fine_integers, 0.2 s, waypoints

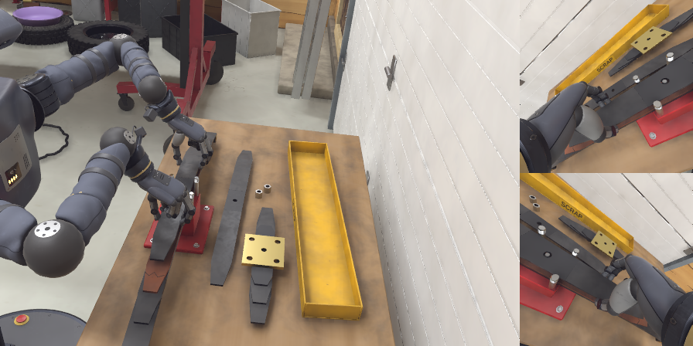R 490 -15 131, 2 3 -100, 100 2 2, 44, tips 15 16 124, 24 75 126, 6 75 125, -10 42 56, -22 42 51. L 485 236 130, 2 -4 -100, -100 -2 -2, 44, tips 16 -16 124, 24 -75 125, 7 -75 125, -10 -43 56, -22 -42 51. Base. Camera 731 -985 892, -4 85 -53, 99 10 8
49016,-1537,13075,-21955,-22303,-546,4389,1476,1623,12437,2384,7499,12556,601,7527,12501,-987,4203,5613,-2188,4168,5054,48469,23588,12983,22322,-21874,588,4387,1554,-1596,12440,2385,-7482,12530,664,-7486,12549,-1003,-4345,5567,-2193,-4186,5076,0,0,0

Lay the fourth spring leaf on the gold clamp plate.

49000,-1618,14559,-21968,-22307,-569,2921,1769,5016,11527,2187,5770,12126,549,5899,11989,-1000,4187,5632,-2137,4127,5082,48396,23636,14465,22328,-21887,604,2925,1748,-4867,11524,2185,-5933,12212,607,-5832,12020,-1033,-4286,5569,-2137,-4142,5118,3,-4,0
